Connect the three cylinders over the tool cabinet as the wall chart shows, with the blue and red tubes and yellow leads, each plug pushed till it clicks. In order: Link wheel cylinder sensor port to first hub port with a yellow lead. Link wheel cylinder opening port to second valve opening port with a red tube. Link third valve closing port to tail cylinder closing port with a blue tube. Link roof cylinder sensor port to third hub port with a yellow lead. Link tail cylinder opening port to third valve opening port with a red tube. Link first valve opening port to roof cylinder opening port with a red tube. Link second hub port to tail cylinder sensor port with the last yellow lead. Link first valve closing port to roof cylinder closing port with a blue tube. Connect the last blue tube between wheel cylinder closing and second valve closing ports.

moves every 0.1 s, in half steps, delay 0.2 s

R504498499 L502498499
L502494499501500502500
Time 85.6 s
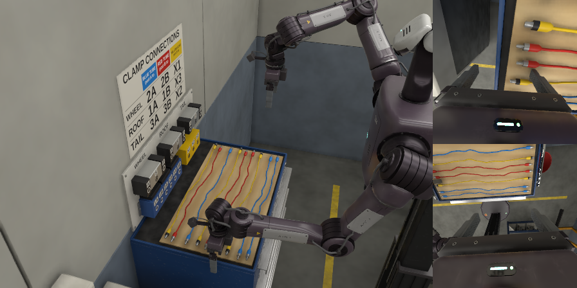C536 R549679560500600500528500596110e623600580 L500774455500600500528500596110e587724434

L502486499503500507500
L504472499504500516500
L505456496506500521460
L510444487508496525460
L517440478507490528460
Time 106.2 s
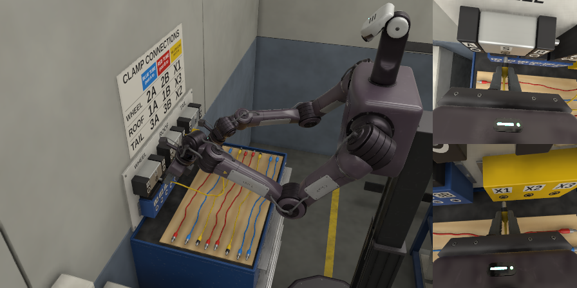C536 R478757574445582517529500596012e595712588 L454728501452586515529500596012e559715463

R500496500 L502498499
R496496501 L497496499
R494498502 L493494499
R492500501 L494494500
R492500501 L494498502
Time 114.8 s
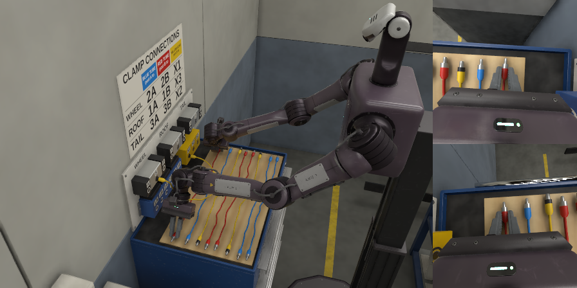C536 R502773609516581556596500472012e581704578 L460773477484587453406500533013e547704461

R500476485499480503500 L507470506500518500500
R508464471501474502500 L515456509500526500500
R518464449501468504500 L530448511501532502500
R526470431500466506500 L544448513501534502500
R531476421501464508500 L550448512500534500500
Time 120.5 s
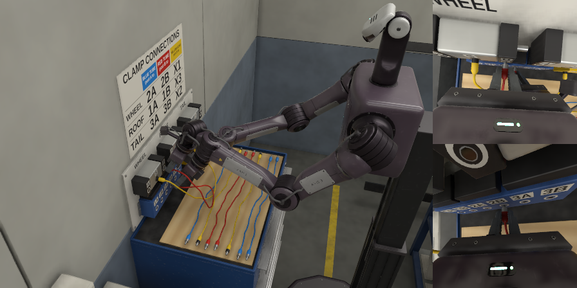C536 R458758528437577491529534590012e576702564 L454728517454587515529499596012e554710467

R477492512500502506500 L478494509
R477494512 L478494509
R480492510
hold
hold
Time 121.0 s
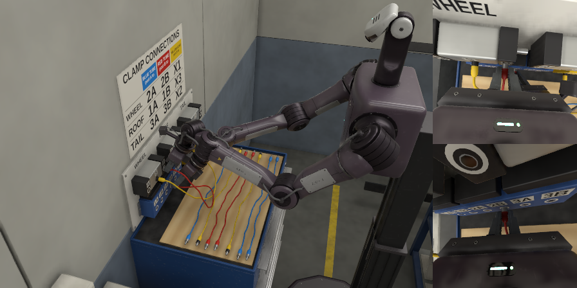C536 R457758528437577491528534590013e574699563 L453728518453587515530499596013e552708468

R491496506499502503500 L491496506501500504500
R501498502500500500511 L501498502500500500511
R503498501 L503498501
hold
hold
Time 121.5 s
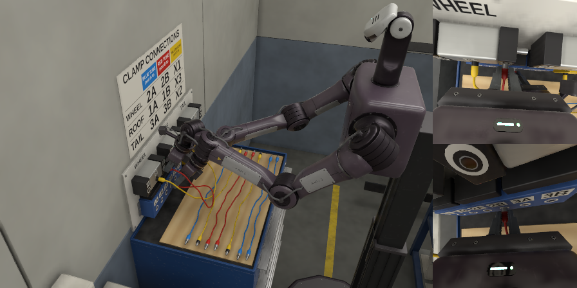C536 R457758528437577491528534590012e574700563 L453727518454588515530499595012e552708468

hold
hold
R509496501 L508496499
R516492498 L516492498
R525490497 L524490495
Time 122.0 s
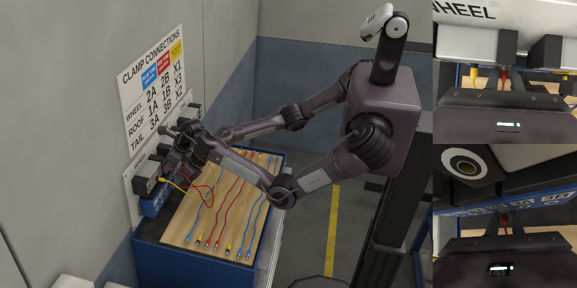C536 R456758529437577491528534590023e575701564 L452728518454587515530499595023e553709468

R545486493 L537486489
R566484486e537536533 L550482484
R585484481e549540536 L559480481
R597484474e556542531 L563480479
R604484469e558538526 L563482479
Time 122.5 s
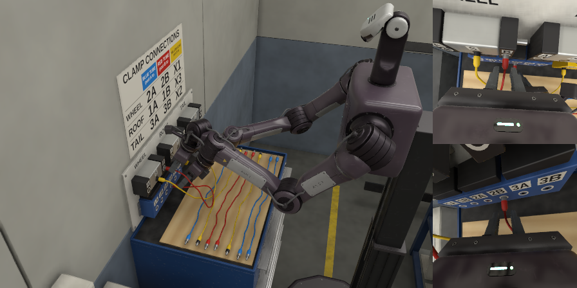C536 R465755526437577491528534590023e582708570 L460725516453587516530499595023e558713467

R605486471e557534524 L562486477500500500500
R598490482502504499500e551526525 L559492476501498502500
R588494499503510497500e543518526 L554502474499492503500
R568498531504520494500 L543518468499482503500
R553504561506528493500 L534536462501474502500
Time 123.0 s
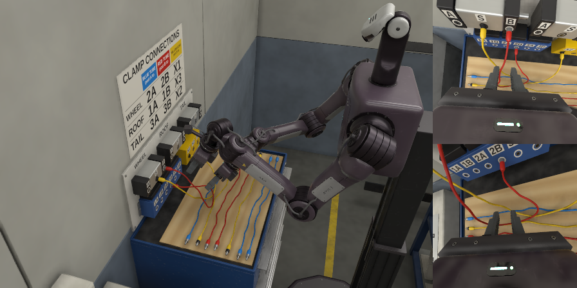C536 R492751519437577492529533590023e598718578 L476721509452586516529499596023e570721465

R540506579507532491500 L530548458501468504500
R537508586509536490500 L528550456500466504500
R537506591508538488500 L528550456500464504500
R537506591506538489500 L530550458500464504500
R537508591506538489500 L530550458500466504500
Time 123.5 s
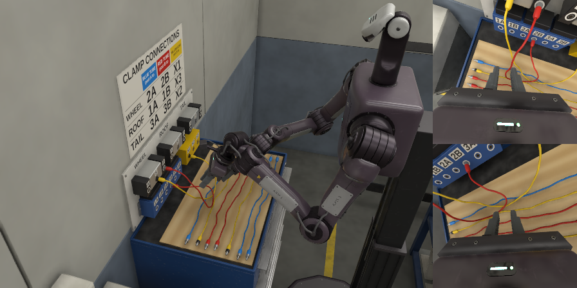C536 R507752535443581512553526581023e607719586 L486731499447585503505500600023e576725445

R534508590506536487500 L527550459500466504500
R527508584504536488500 L519544462499464503500
R518510577503538490500 L509540464499464503500
R507512571504540494500 L502536467498464501500
R500514565504538494500 L496532469498464501500
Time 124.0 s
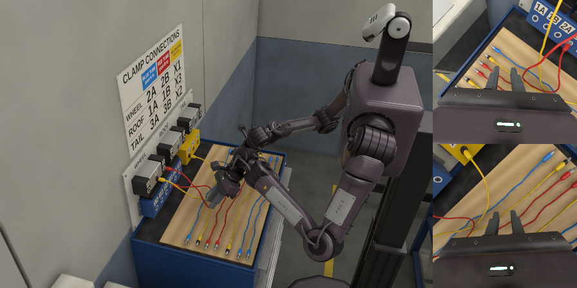C536 R516755559460586533580515558023e614721589 L493745487446582484471500596023e574719425

R497514562502538495500 L493528473500464500500
R499512561502538495500 L492528471500464500500
R499510561503538497500 L494528470500464500500
R501512560500538496500 L494530470500464500500
R499512561500538496500 L493528473500464500500
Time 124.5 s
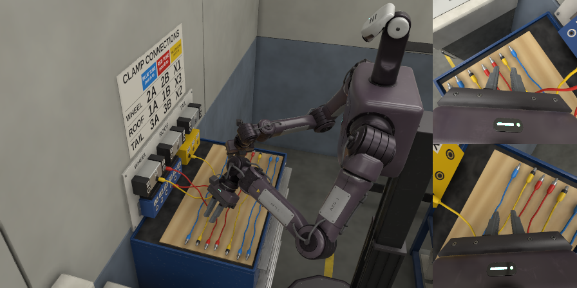C536 R516759577480587546596508526023e609719589 L491754479454582466440500580023e568716424

R499514561500536496500 L491528473500464500500
R498512559500536496500 L481526480500464500500
R498514559500536494500 L470522490500464500500
R498512559500536496500 L450516509500468500500
R499510552500532496500 L436510524500474500500
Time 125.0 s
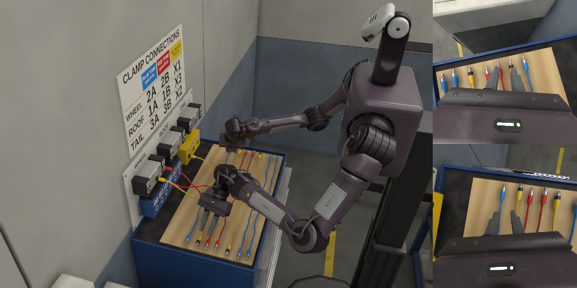C536 R515763594502587550599504491023e603717588 L487762471469582452416500555023e564716430

R500506539499524498500 L446502526500480500500
R503504523499514498500 L464500519500488500500
R504500509500506500500 L486498508501496502500
L500496500
hold
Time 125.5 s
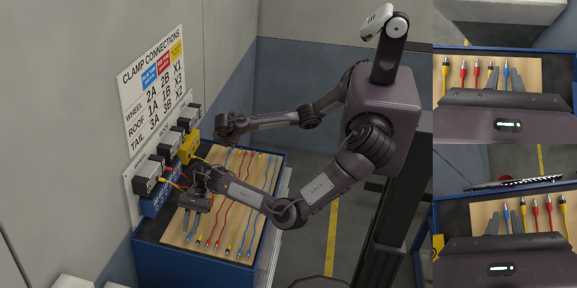C536 R514766606518587547594500465023e595713586 L473766476482582446406501534023e553712447

hold
hold
hold
L500500500
R502498499
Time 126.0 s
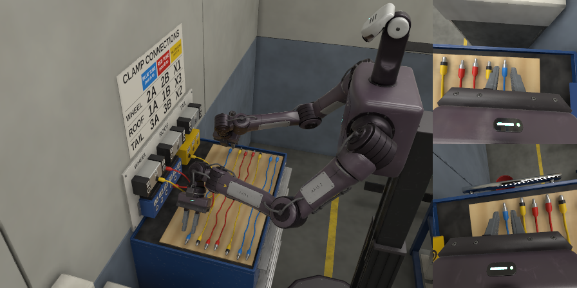C536 R514766606518587547594500465023e595713586 L473765476481582446406500534023e553711448

hold
hold
R507504501 L501510493
R510510504 L499520487
R508512503 L501514491
